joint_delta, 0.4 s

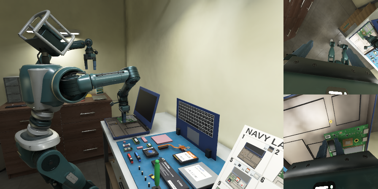R joints 99 27 -126 93 -82 58 -90, 472 -138 31, 0 0 -100, 48 88 0, 24. L joints 142 37 -124 80 -52 99 -146, 472 250 406, 0 0 -100, 0 -100 0, 110. Torso joints 406. Base. Camera -352 -996 490, 75 62 -21, 64 -77 -1

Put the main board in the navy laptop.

R487496496493490489502486 B500500500
